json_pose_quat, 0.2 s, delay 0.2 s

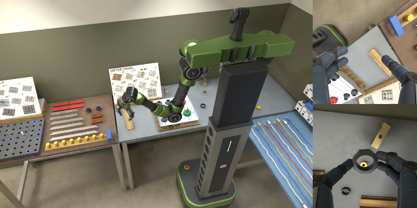R 623 -121 157, 8 -1 -100, 18 -98 2, 40, tips 0 -29 144, 12 28 146, -12 29 146. L 151 635 261, 0 0 -100, 67 74 0, 64, tips 0 41 145, 12 -40 146, -12 -40 146. Base. Camera -1006 660 1423, 72 -15 -68, -22 -98 -2
{"right": {"position": [0.623, -0.121, 0.157], "rotation": [0.007, 0.995, 0.089, 0.038], "gripper": 0.040, "thumb": [0.000, -0.029, 0.144], "index": [0.012, 0.028, 0.146], "middle": [-0.012, 0.029, 0.146]}, "left": {"position": [0.151, 0.635, 0.261], "rotation": [0.002, -0.360, -0.933, 0.001], "gripper": 0.064, "thumb": [0.000, 0.041, 0.145], "index": [0.012, -0.040, 0.146], "middle": [-0.012, -0.040, 0.146]}, "base": [0.000, 0.000, 0.000]}

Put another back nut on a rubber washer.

{"right": {"position": [0.570, 0.016, 0.157], "rotation": [0.000, 0.967, 0.248, 0.053], "gripper": 0.025, "thumb": [0.000, -0.010, 0.139], "index": [0.012, 0.011, 0.142], "middle": [-0.012, 0.011, 0.141]}, "left": {"index": [0.012, -0.040, 0.147]}}
